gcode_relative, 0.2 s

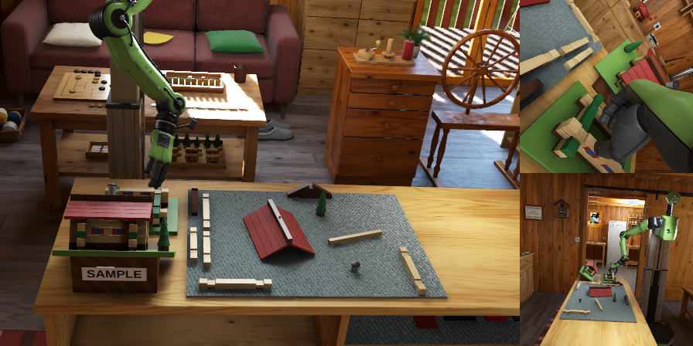R 10 -521 104, -32 -4 -95, 7 -100 2, 26, tips 15 26 124, 23 68 125, 7 67 125, -10 41 65. Base. Camera 98 -2123 1036, 12 87 -49, 99 -9 8

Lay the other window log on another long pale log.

G91 G1 X31.8 Y-10.3 Z5.2 A3.2 B-1.5 C10.7 S26.3
